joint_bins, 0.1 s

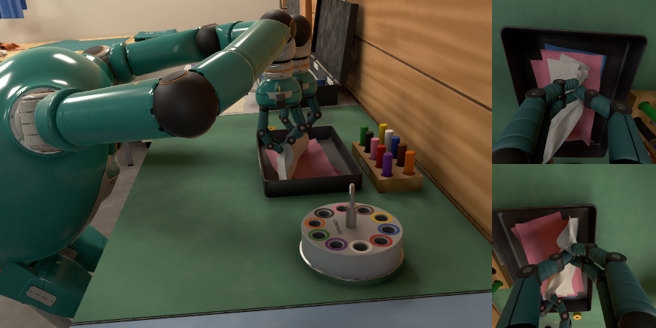R joints 121 71 -66 100 102 -100 -116, 527 -193 86, 0 0 -100, -100 8 0, 0, tips 0 -11 143, 12 4 142, -12 0 146. L joints 131 26 -74 57 -85 97 55, 598 -48 60, 1 1 -100, 100 -8 1, 0, tips 0 10 142, 12 -1 143, -12 -1 146. Torso joints 298. Base. Camera 381 -1054 433, 8 91 -40, 99 -11 -7

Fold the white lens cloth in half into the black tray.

128 129 128 130 128 128 129 0 128 128 128 128 128 128 128 128 128 128 128 128 128 128 128 128 0 128 128 128 128 128 128 128 128 128 128 128 128 128
